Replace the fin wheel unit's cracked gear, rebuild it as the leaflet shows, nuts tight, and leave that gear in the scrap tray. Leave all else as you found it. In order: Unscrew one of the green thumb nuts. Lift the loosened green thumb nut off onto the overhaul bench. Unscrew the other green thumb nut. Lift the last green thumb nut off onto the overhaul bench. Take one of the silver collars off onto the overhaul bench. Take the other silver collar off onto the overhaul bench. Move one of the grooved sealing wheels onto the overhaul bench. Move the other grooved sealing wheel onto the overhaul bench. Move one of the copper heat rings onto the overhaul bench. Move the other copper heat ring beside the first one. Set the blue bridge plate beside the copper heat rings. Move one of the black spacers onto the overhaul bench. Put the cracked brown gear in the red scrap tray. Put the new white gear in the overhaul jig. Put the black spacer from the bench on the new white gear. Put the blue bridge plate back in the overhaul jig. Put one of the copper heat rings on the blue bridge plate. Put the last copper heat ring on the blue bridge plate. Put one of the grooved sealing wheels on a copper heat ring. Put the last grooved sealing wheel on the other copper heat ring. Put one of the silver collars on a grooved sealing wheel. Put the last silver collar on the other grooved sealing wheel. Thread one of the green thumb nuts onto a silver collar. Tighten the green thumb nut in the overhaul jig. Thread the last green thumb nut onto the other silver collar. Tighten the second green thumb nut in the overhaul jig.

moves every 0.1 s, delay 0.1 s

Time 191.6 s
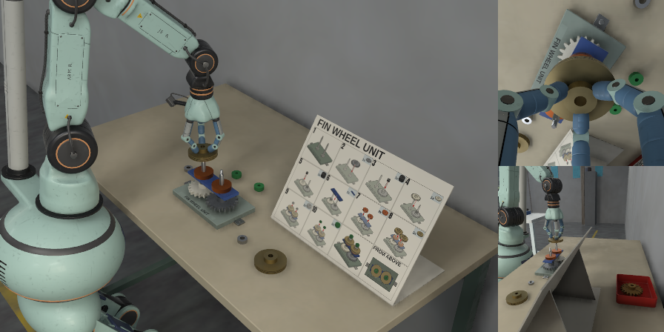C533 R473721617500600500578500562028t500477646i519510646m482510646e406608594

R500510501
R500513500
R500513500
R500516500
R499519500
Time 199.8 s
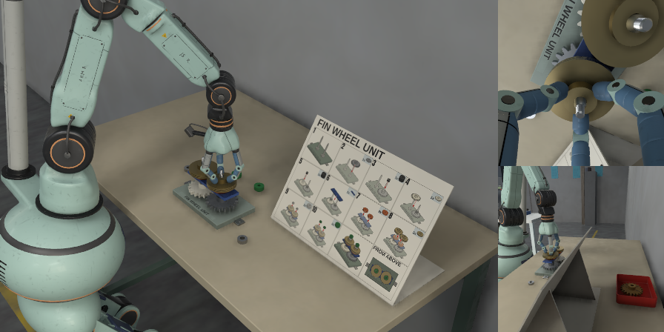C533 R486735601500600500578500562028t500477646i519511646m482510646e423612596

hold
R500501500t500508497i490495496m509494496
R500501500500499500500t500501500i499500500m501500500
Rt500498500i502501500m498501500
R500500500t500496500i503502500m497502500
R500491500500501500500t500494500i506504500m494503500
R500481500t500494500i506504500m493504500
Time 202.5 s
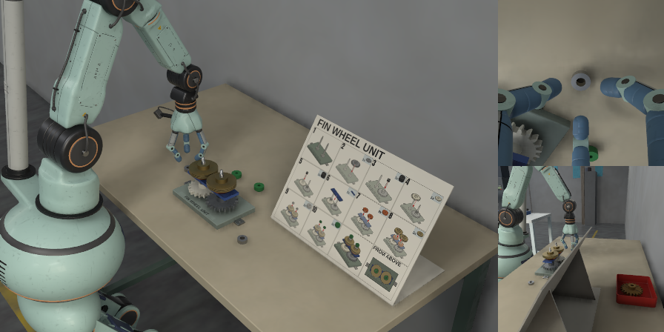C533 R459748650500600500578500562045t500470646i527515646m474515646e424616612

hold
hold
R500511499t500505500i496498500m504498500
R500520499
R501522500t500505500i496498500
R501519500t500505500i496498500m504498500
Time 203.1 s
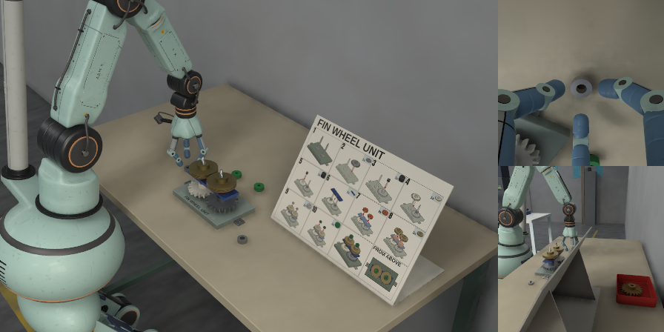C533 R459754650500600500578500562036t500474646i523513646m477513646e428619616

R500514500t500505500i496498500m504498500
R499510500t500505500i496498500m504498500
R500505500t500505500i496497500m504498500
Rt500505500i496498500m504498500
Rt500505500i496498500
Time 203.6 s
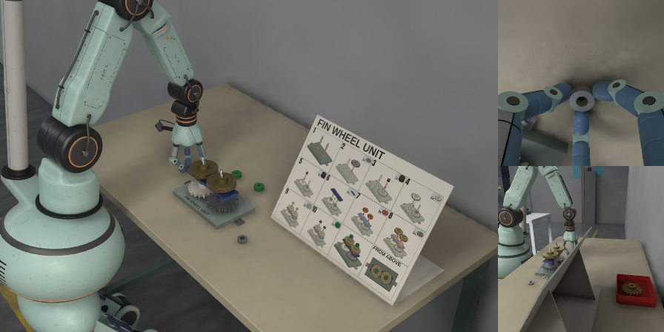C533 R459759650500600500578500562025t500481646i519511646m482511646e430621619

Rt500499500i501500500m501499500
Rt500503498i496498498m503498498
Rt500506497i492495496m508495496
Rt500509496i489494495m510494495
hold
hold
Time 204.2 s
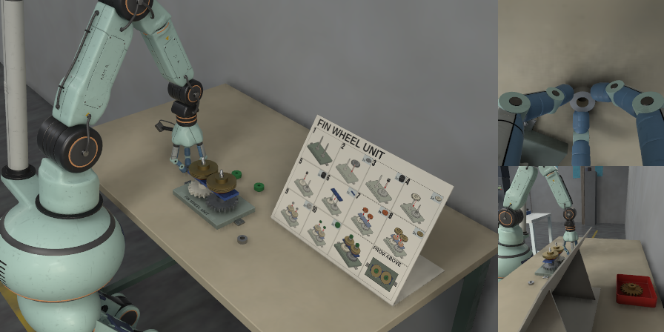C533 R459759650500600500578500562021t500483646i517510646m483510646e430621619

R500501500t500507497
R500497500
R500491500
R500479500
R500467499
R503455494
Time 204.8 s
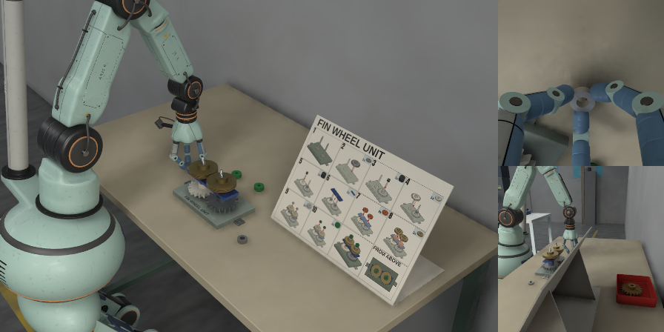C533 R459754650500600500578500562021t500483646i517510646m483510646e428619616

R506450486
R510452475
R515459465
R518470458
R520479453
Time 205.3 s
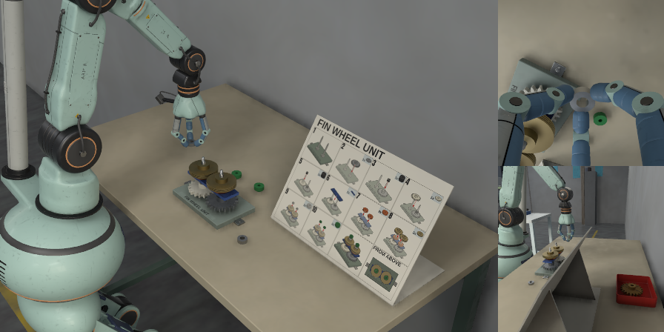C533 R463730640500600501578500562021t500483646i517510646m483510646e413610599

R519488455
R516495462
R511500473
R507503482
R504503491
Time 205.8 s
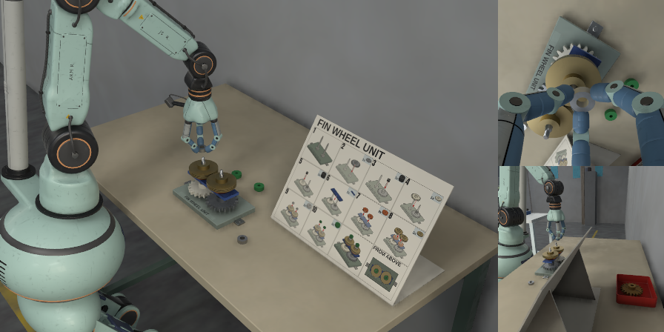C533 R472724619500600501578500562021t500483646i517510646m483510646e408609594

R501501497
hold
hold
R499505499
R499510499
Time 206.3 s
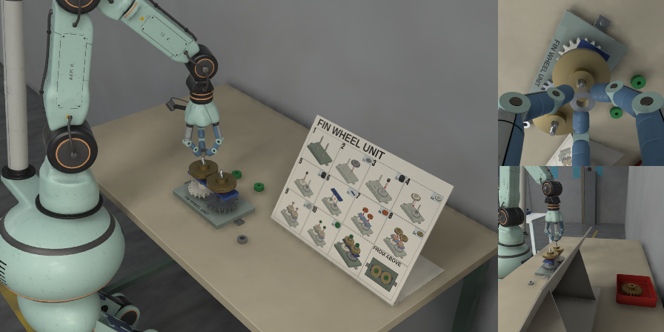C533 R473724617500600500578500562021t500483646i517510646m483510646e408609595

R499513499
R500513500
R500512500
R500510500
R500506500
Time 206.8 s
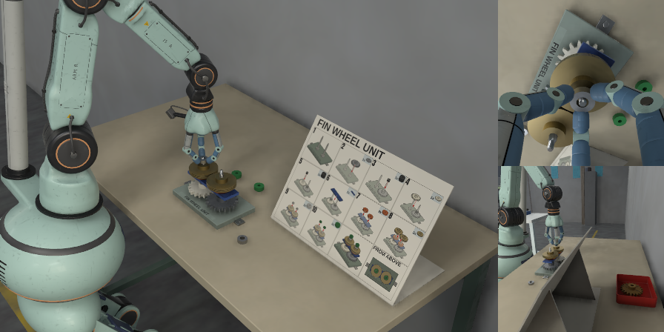C533 R472731616500600500578500562021t500483646i517510646m483510646e412610596

hold
hold
Rt500504499i495498498m505497498
R500501500500499500500t500499500i500499500m500499500
Rt500498500i502501500m498501500
R500499500500500500500t500496500i504502500m496502500
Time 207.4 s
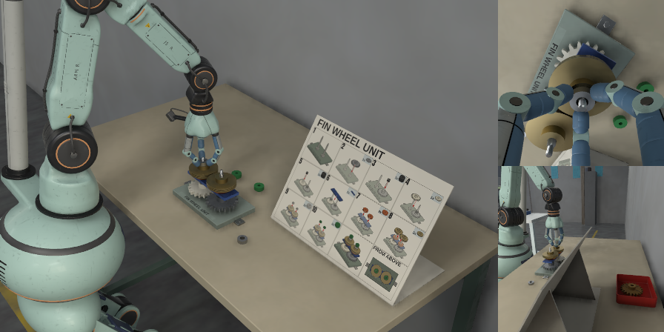C533 R472732616500600500578500563022t500482646i517510646m483510646e413610596

R500491500t500492500i506504500m494504500
R500481500
R500476498i503502501m497502501
R500477494
R500484481
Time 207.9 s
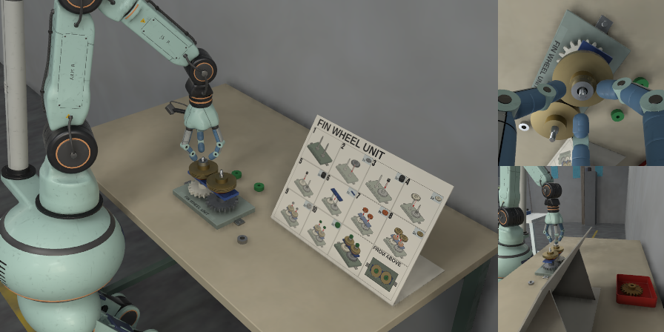C533 R472725616500600500578500563037t500474646i523513646m477513646e408609595

R500494467
R503504454t500499500
R508512448
R515519448
R522524450
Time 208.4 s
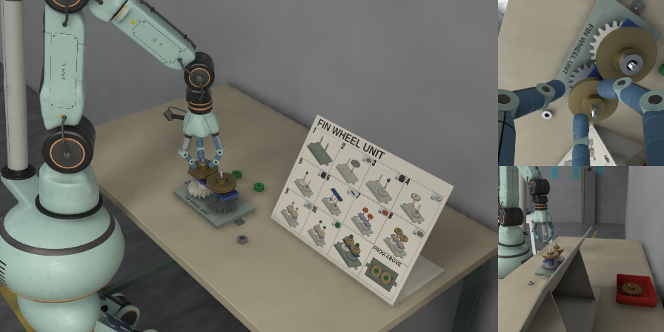C533 R474723597500600501578500563038t500473646i524514647m476513647e405608594

R528527455
R532529460
R536532466
R537533471
R533533478500501499500
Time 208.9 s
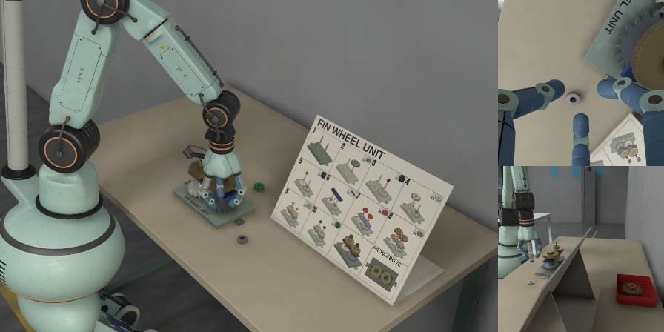C533 R489738574499600500578500563038t500473646i524514647m476513647e430614590

R525531485
R514526493
R506519498
R501510500
hold
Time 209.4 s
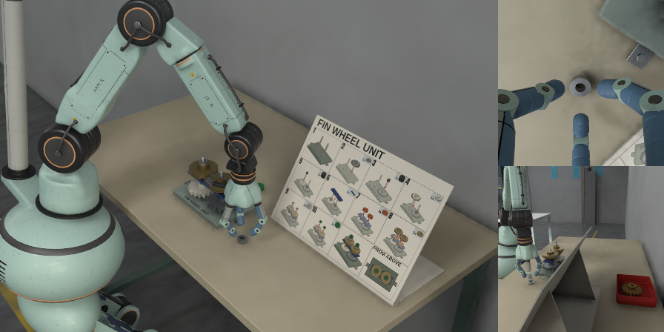C533 R500753567500600501578500562038t500473646i524514647m476513647e448624584

hold
hold
R500509500t500504500i496498500m504498500
R500516500499499500500
R500515500t500504500i496498500m504498500
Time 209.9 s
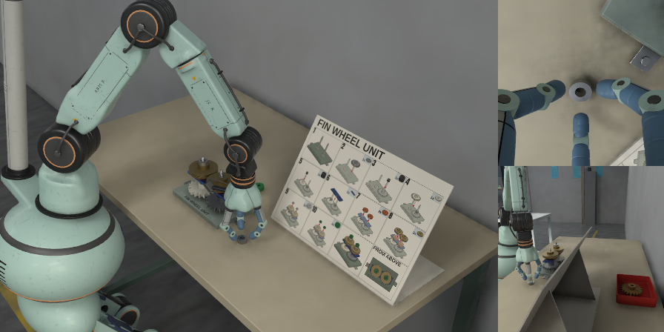C533 R500755567500600500578500562035t500475646i522513647m478513647e449624584

R500510500500500500500t500504500i496497500m504497500
R499506500t500504500i496497500m504497500
Rt500504500i496498500m504498500
Rt500504500i496498500m504498500
Rt500501499i498499499m502499499
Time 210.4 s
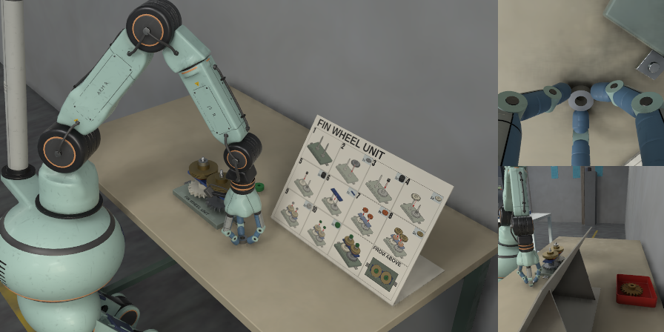C533 R500758567500600500578500563024t500480646i517510647m483510646e451626584

Rt500504498i494497497m506497497
Rt500507497i490494495m510494495
Rt500508497i490494495m510494495
R500502500t500507497
R501498500
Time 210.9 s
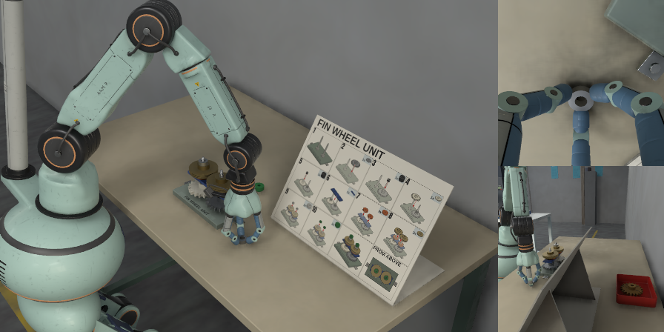C533 R499759567500600500578500563021t500481646i516509646m484509646e451626584

R500491500
R499476500
R497464501
R487456506
R476454512
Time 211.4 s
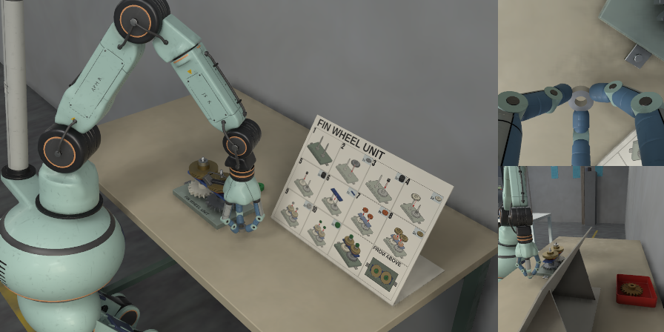C533 R498747567500600500578500563021t500481646i516509646m484509645e445622585

R468456522
R466463531
R473470541
R484476548
R496484548
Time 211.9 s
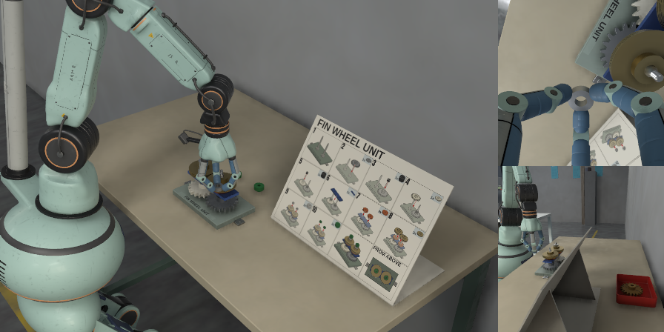C533 R483727584501600499578500563021t500481646i516509646m484509645e418611592

R505492543
R508498531
R507502519
R504503509
hold
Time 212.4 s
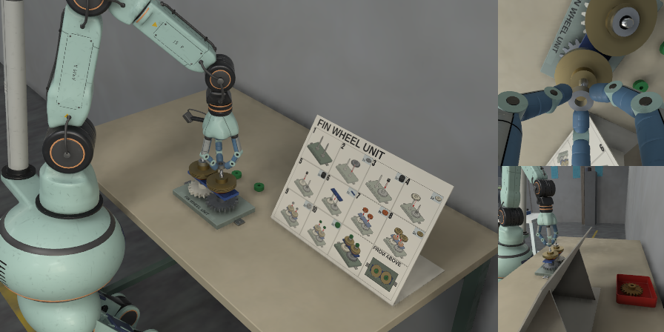C533 R485724600500600499578500563021t500481646i516509646m484509645e416610595

hold
R500500500
R500501500i490496496m508493496
R500505500
R500510500
R500512500
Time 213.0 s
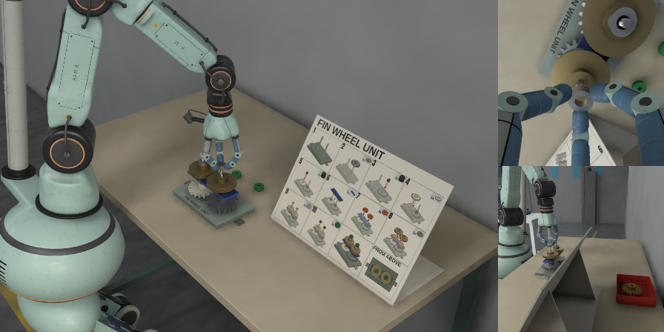C533 R485725601500600500578500563021t500481646i516509646m484509646e417611595

R500512500
R499512500
R499510500
R500505500i491494496m510495496
hold
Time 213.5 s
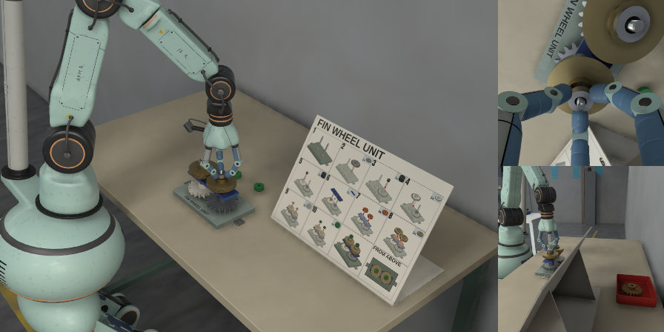C533 R485731601500600500578500563021t500481646i515510646m483508646e421612596

R500501500
hold
Rt500505498i493496497m507496497
Rt500502499i498499499m502499499
Rt500499500i501501500m499501500
Rt500497500i503502500m497502500
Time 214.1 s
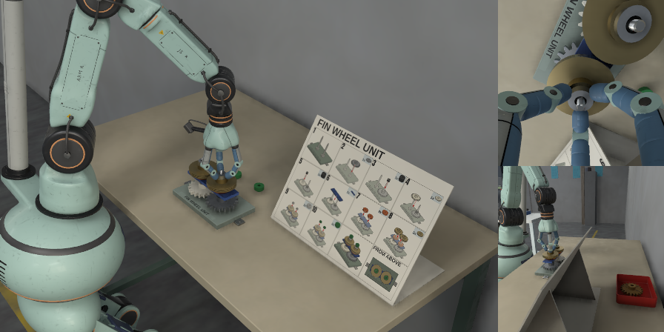C533 R485732601500600500578500563022t500481646i516509646m483509646e421612596

R500499500t500495500i504502500m496502500
R500489500t500492500i508504500m493504500
R500479501i506503501
R500476503t500496501
R502480509m498501501
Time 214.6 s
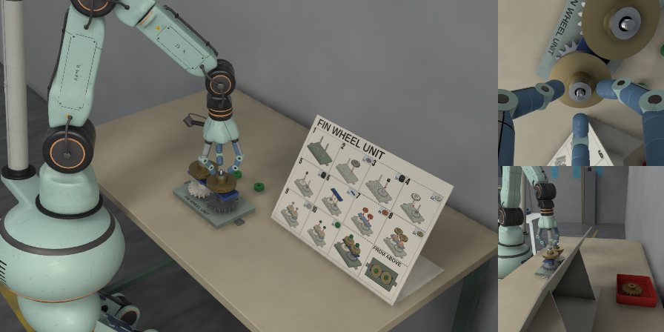C533 R485726601500600500578500563039t500472646i524513646m476513646e418611595

R506492524i501501500
R510506539
R512518549
R513527554
R512534554
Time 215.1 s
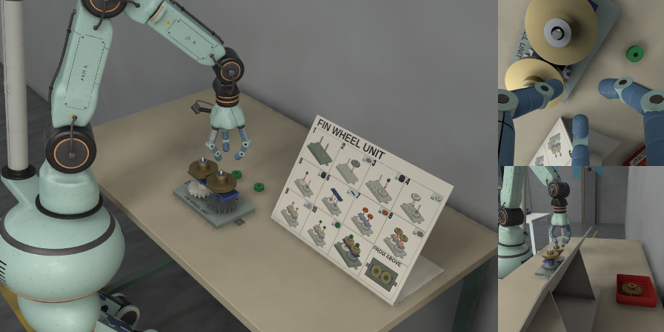C533 R490727619500600499578500563041t500471647i525514647m475514647e422612598

R511538550
R509541540
R507539528
R504531515
R501523505
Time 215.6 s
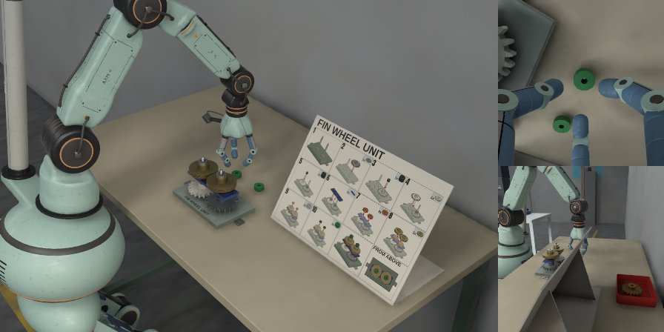C533 R495747640500600500578501563041t500471647i525514647m475514647e439623612

R499512500
hold
hold
hold
R501509499t500506500i495497500m505498500
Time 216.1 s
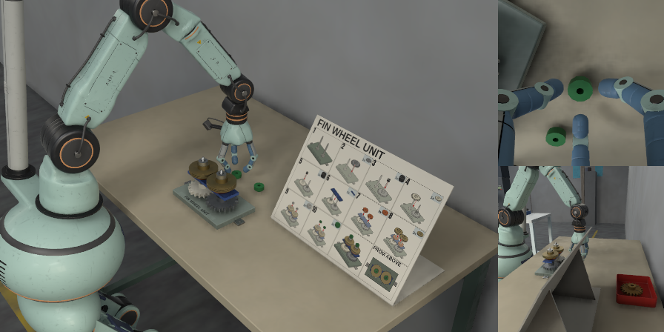C533 R495752641500600500578500563041t500471647i525514647m475514647e443626614

R501516499
R500516499t500506500m505497500
R500510499t500506500i495497500m505497500
R500505500t500506500i495497500m505497500
R500502500t500506500i495497500m505497500
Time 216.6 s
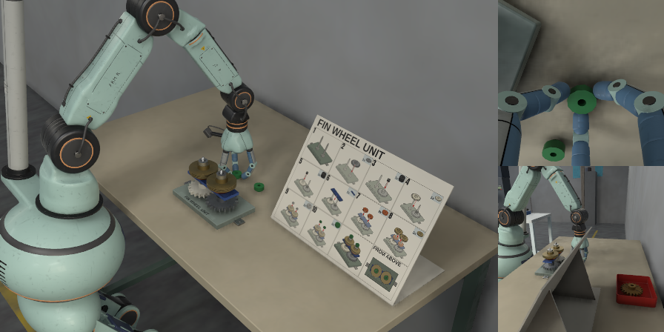C533 R495758640500600500578500563027t500480647i519511647m481511647e446629615

Rt500503498i496498498m504498498
Rt500507496i491495495m510494495
Rt500510495i486491492m515491492
Rt500511495
hold
hold
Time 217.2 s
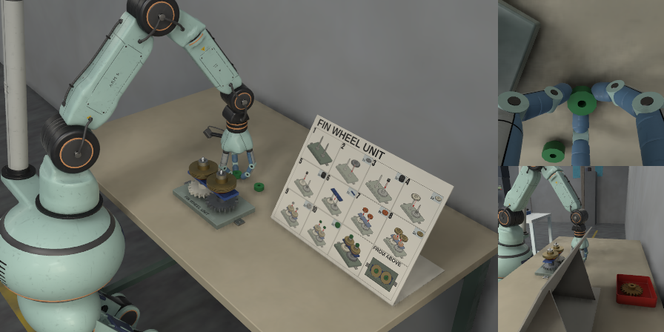C533 R495758640500600500578500563024t500481646i518510646m482510647e446629615

R500498500
R500494500
R500489500
R500483500500498500500
R500474500500487500500
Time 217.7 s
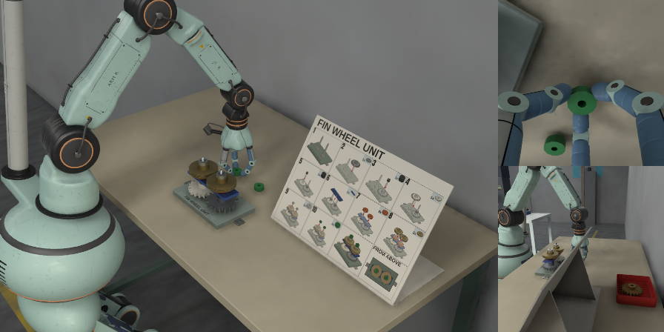C533 R495753640500600500577500564024t500481646i518510646m482510647e444627614

R499466499500474500500
R495463495500460500500
R491462490500449500500
R486464484500444500500
R481468479500444501500
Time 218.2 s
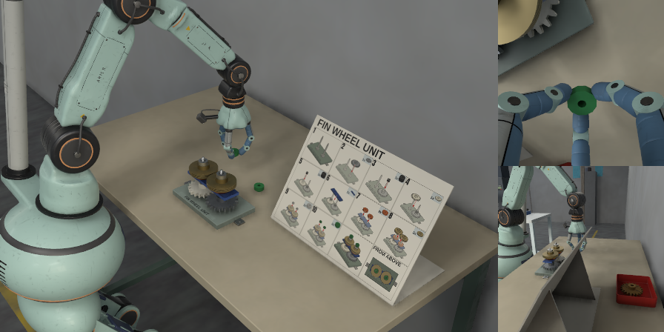C533 R492736637501600501522499598024t500481646i518510646m482510647e434619608

R477473476500443501500
R475478474500443500500
R475484474500444500500
R477489475499443500500
R481493479499444500500
